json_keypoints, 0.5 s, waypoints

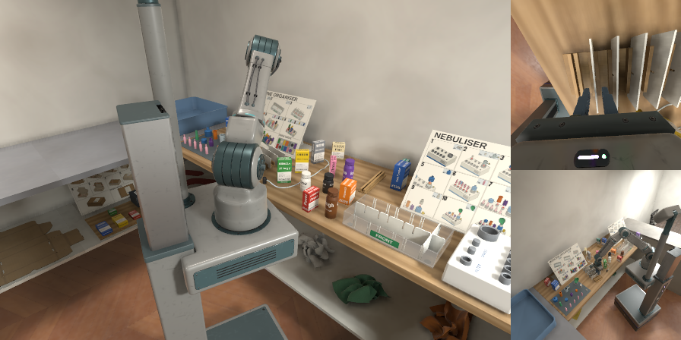R 305 490 866, 0 0 -100, 99 10 0, 22. Base. Camera -185 -644 1450, 37 81 -46, 91 -42 -2
{"arm": {"points": [304.3, 489.8, 985.7, 283.7, 487.8, 865.7, 325.5, 492.0, 865.8]}, "base": [0.0, 0.0, 0.000]}

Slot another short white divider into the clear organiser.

{"arm": {"points": [304.0, 489.4, 967.9, 283.4, 487.5, 847.8, 325.2, 491.7, 847.9]}}
